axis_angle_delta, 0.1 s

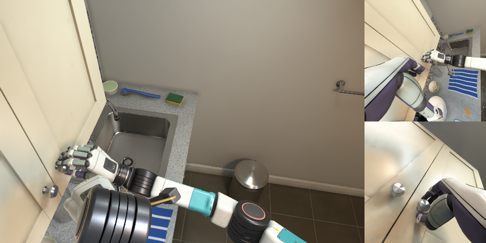R 737 209 1530, 62 77 -11, 8 7 99, 28, tips 15 26 122, 21 70 123, 4 67 123, -12 67 120, -27 70 108. L 466 189 1693, 0 0 -100, -100 0 0, 93, tips 15 10 122, 21 -103 119, 4 -105 123, -13 -106 119, -28 -101 98. Camera 207 232 2221, 52 -41 -75, -59 -81 3

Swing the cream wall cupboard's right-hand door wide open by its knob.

right position: -0.2 -0.1 0.0; gripper: 0.9; thumb: 0.5 3.9 -1.9; index: -0.1 -2.3 -0.6; middle: 0.0 -1.0 -0.4; ring: 0.0 -0.2 0.0; little: 0.0 -0.3 0.0
left position: 0.0 0.0 0.0
